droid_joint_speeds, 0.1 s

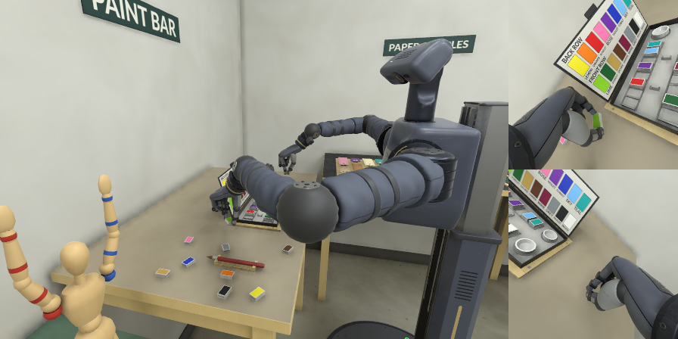R joints 106 80 -108 122 70 -52 35, 495 -313 67, 5 2 -100, 97 25 5, 0, tips 14 37 123, 19 48 125, 6 44 68, -10 41 61, -21 40 55. L joints 89 54 -92 109 69 -52 33, 565 169 47, 4 -3 -100, -87 49 -5, 16, tips 15 -23 125, 15 -65 126, 7 -44 65, -10 -42 58, -21 -41 52. Torso joints 617. Camera 226 866 433, 33 -90 -28, -94 -34 -1

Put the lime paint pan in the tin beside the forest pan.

[0.00, 0.00, 0.00, 0.00, 0.00, 0.00, 0.00, 1.00, 0.000, 0.000, 0.000, 0.000, 0.000, 0.000, 0.000, 0.000, 0.000, 0.000, 0.000, 0.000, 0.000, 0.000, 0.000, -0.06, -0.27, 0.03, 0.75, -1.08, -1.20, 2.17, 0.98, 0.000, 0.000, 0.000, 0.000, 0.000, 0.000, 0.000, 0.000, 0.000, 0.000, 0.000, 0.000, 0.000, 0.000, 0.000, 0.000]
